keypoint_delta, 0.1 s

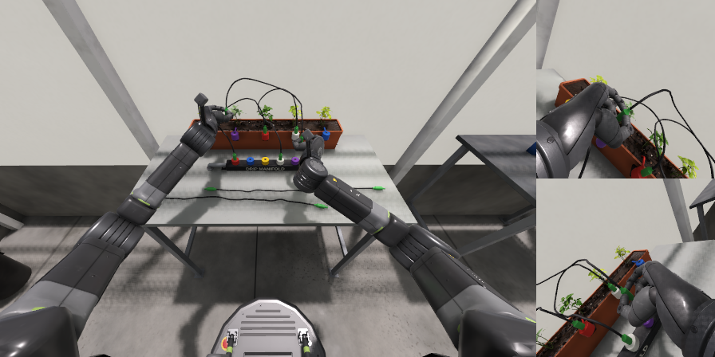R 115 390 533, -43 31 85, 88 -4 47, 2, tips 18 35 106, 19 57 107, 7 46 61, -10 44 54, -23 43 49. L -142 330 618, 64 25 73, 74 4 -67, 0, tips 18 -36 104, 19 -58 107, 7 -45 62, -10 -43 55, -22 -42 50. Base. Head 0 45. Camera 533, 0 75 66, 100 0 0

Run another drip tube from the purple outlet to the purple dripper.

R495546497506486507498487502t500513494i504483488m500500501r500500501l501499501 L507548502504482502496483507t504478487i507526478m500500500r500500500l500500500 B500500500
